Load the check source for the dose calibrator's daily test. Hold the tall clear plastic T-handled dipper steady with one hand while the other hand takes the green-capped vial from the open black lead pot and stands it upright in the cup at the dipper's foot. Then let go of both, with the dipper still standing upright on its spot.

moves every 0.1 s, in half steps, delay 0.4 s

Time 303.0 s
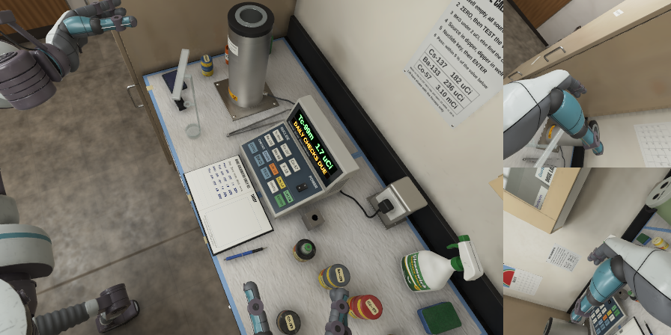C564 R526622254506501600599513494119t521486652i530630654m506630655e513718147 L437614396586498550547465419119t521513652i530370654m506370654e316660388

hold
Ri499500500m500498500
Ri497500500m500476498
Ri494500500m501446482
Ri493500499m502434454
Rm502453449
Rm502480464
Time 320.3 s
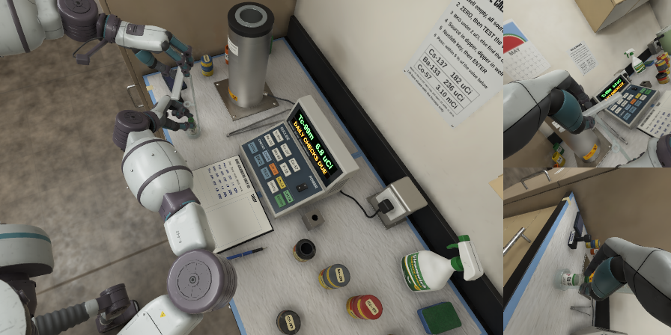C564 R461710396569570518483492598008t521539653i524577654m509556579e487659264 L461655396552586498414552504020t521464653i530424655m506423654e316598347

Rm500500507
Rm500499504 Lt500495499i500504499m500501500
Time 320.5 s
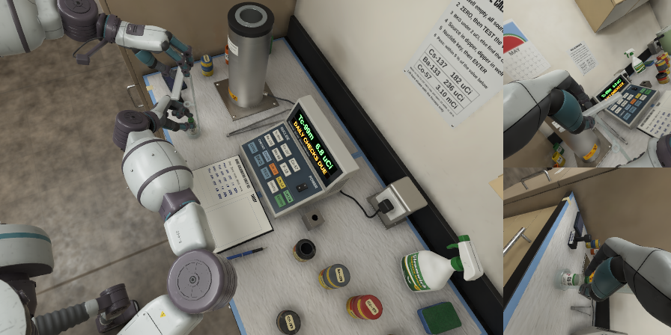C564 R461710396569570518483492598014t521534653i523582655m509555581e487659264 L461655396552586498414552504020t521464653i530424655m506423654e316598347

R493498499m500499504e499508504 Lt500498500i500501500
R483496498m500500502e496502505 Lt500501500i500499500m500499500
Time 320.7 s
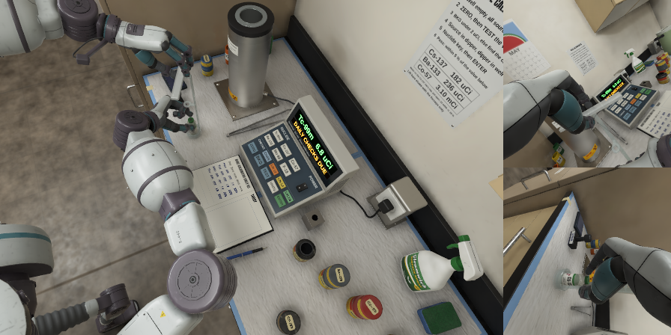C564 R461710396569570518483492598019t521530653i523586655m509554584e487659264 L461655396552586498414552504020t521464653i530424655m506423654e316598347

R469492496m500501502e488494511
R460486494t500498500i499502500 Lt500501500i500499500m500499500
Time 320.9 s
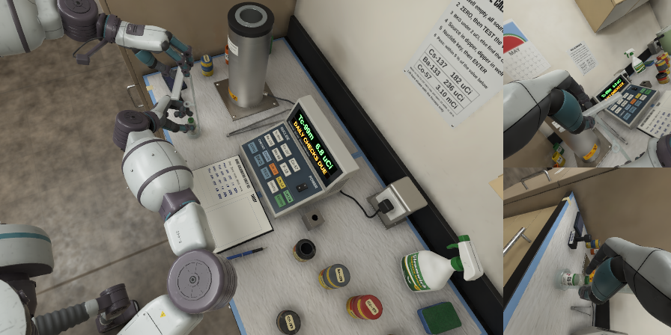C564 R461710396569570518483492598020t521530653i523586655m509555588e487659264 L461655396552586498414552504020t521464653i530424655m506423654e316598347

R448486492t500495500i499505500 Lt500501500i500499500m500499500
R443484490t500491500i499509500 L498498499t500503500i500497500m500497500
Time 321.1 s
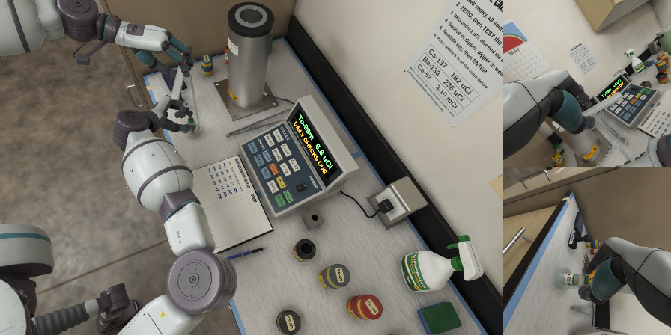C564 R460710396569570518484492598019t521530653i523586655m509553592e487660264 L461655396551586498414552504021t521464654i530423655m506423654e316598347

R431484488t500489500i499510500 L494490500t500506500i500492500m500493500
R425484488t500492500 L489482501t500509500i500489500m500490500
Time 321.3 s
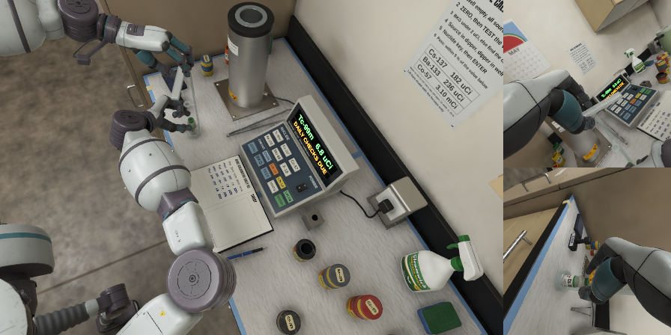C564 R457708396569570518483492598019t521530653i523586655m509554593e485659265 L461656396551586498414551504022t521465654i530423655m506422654e316598348

R428482488 L480470501t500510500i500488500m500489500
R438484489e474494520 L472460499t500510500i500489500m500489500
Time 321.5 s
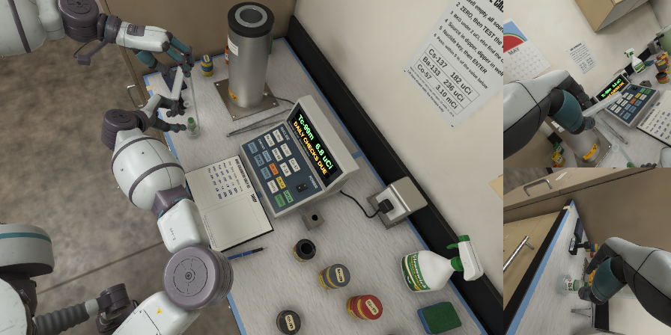C564 R451707395569570518483491598024t521527653i522589655m509554593e483657267 L461656396551586498414551504024t521466654i530422655m506421654e316598347

R457490492i500501500e483498514 L460446500t500509500i500491500m500490500
R473496495 L451440502t501505500m500494500
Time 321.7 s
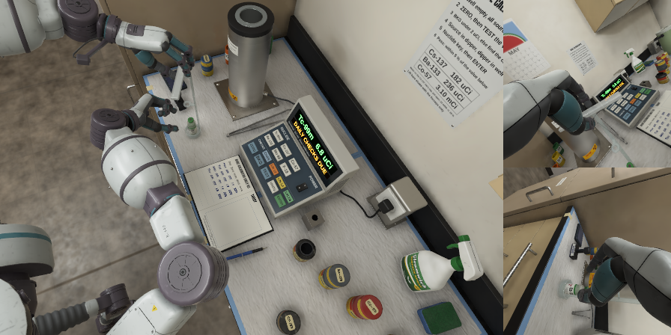C564 R444705394569570518483492598035t521520653i521596655m509554593e480655269 L461655396551586498414551504032t521469654i530417655m506417654e316597346

R489498498 L448440502
L452446500
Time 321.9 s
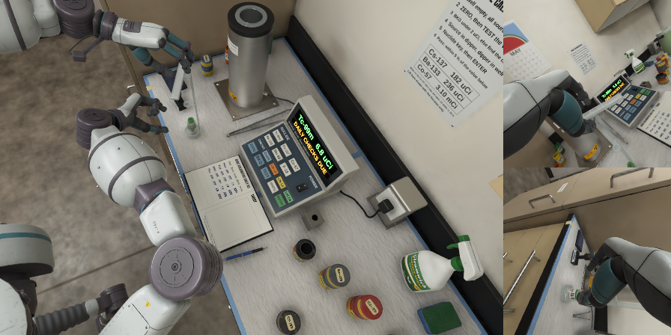C564 R437703393569570518483491598038t521518653i521597655m509554593e477654271 L458651396551586498414551504046t521476654i530409655m506410654e314596343

L467462501
L480478501
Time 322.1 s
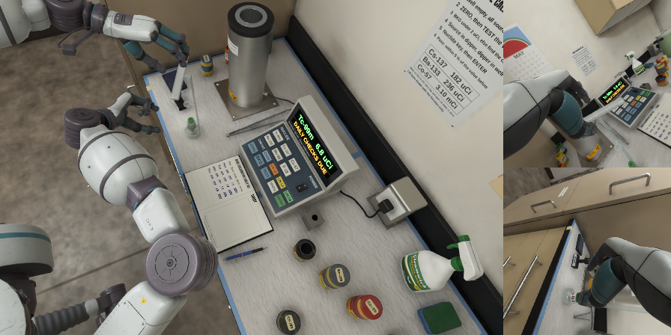C564 R433703392569570518483492598038t521518653i521598655m509554593e476653272 L454646396552586498414552504057t521481654i530404655m506403654e312594339

R502500501 L493492502
L497496500
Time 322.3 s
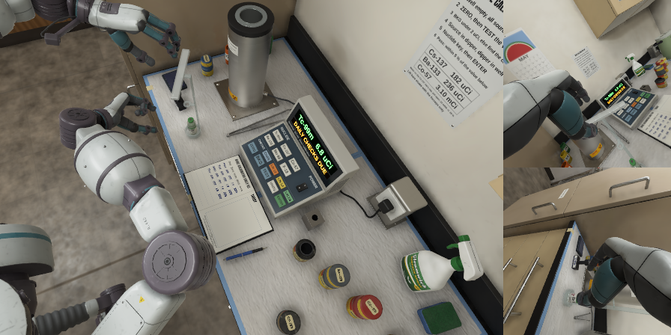C564 R432702392569570518483492598038t521517653i521598655m509554593e476653272 L448639397552586498414552504059t522482654i530402655m506402654e309593334

L500500500
hold
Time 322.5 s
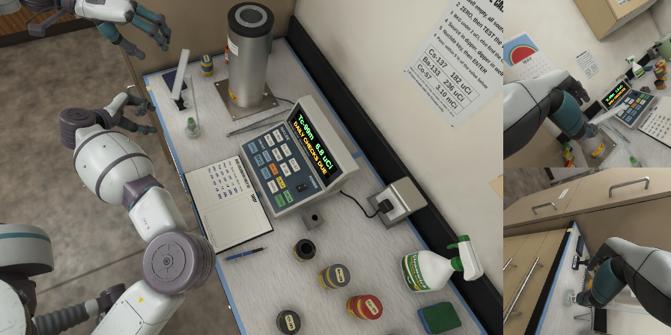C564 R432702392569570518483492598038t521517653i521598655m509554593e476653272 L445636397552586498414552504059t522482654i530402655m506402654e309592332

hold
hold
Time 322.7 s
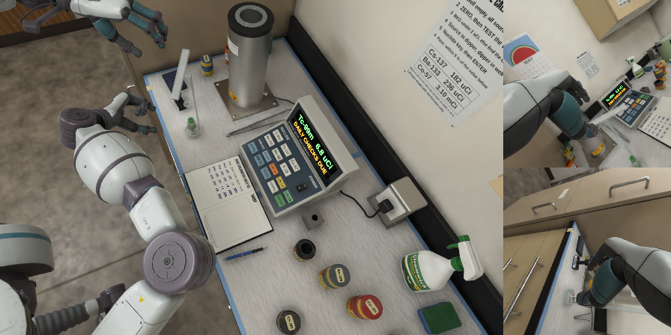C564 R432702392569570518483492598038t521517653i521598655m509554593e476653272 L445635397551586498414551504059t522482654i530402655m506402654e309592332

hold
hold
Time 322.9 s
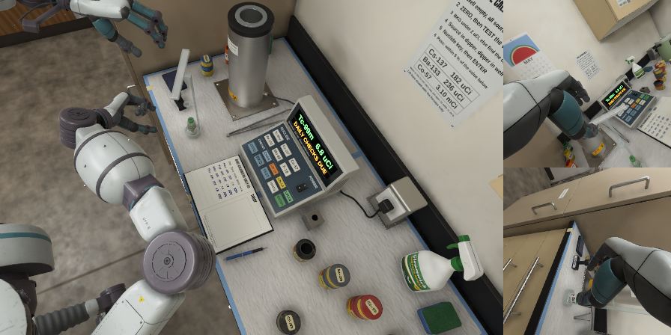C564 R432702392569570518483492598038t521517653i521598655m509554593e476653272 L445635397551586498414551504059t522482654i530402655m506402654e309592332

hold
hold
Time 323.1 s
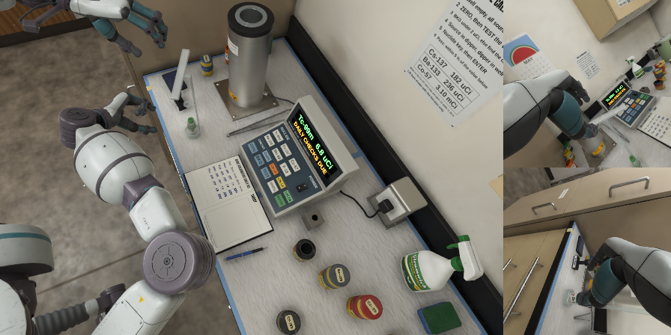C564 R432702392569570518483492598038t521517653i521598655m509554593e476653272 L445635397551586498414551504059t522482654i530402655m506402654e309592332

hold
hold
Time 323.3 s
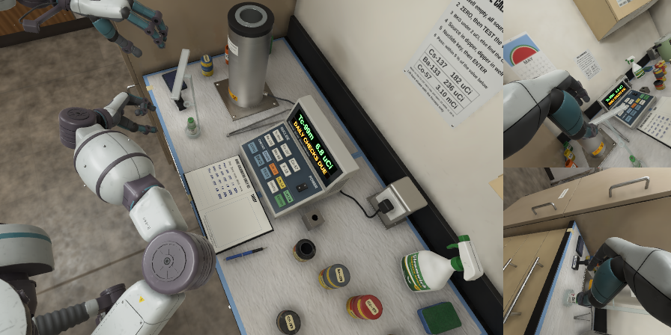C564 R432702392569570518483492598038t521517653i521598655m509554593e476653272 L445635397551586498414551504059t522482654i530402655m506402654e309592332

hold
hold
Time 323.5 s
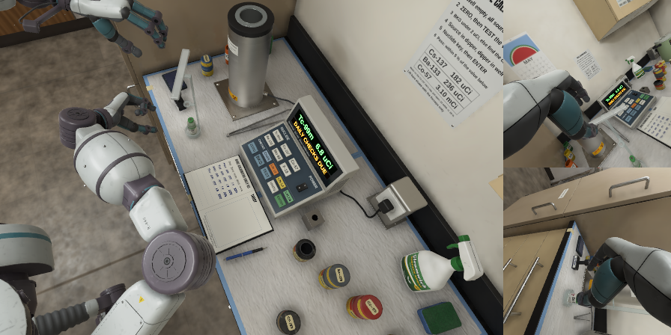C564 R432702392569570518483492598038t521517653i521598655m509554593e476653272 L445635397551586498414551504059t522482654i530402655m506402654e309592332

done
